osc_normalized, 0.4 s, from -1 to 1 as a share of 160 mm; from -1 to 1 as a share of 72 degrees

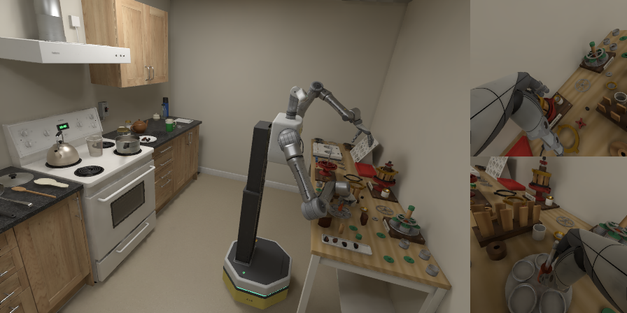R 492 -3 907, -17 31 -93, 86 51 1, 9, tips 15 31 134, 17 64 136, 7 49 68, -12 47 60. L 590 392 1244, 0 0 -100, -96 29 0, 104, tips 9 10 133, 25 -112 135, 7 -113 135, -11 -113 131. Base. Camera 128 -1620 1772, -23 90 -37, 96 28 9

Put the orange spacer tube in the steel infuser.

[0.000, 0.002, -0.041, 0.000, 0.000, 0.000, 1.00, -0.003, -0.013, 0.006, 0.000, 0.000, 0.000, 0.000, 0.000, 0.000, 0.000, 0.000, 0.000, 0.000, 0.000, 0.000, 0.000, 0.000, 0.000, -1.00, 0.000, 0.000, 0.000, 0.000, 0.000, 0.000, 0.000, 0.000, 0.000, 0.000, 0.000, 0.000, 0.000, 0.000, 0.000]
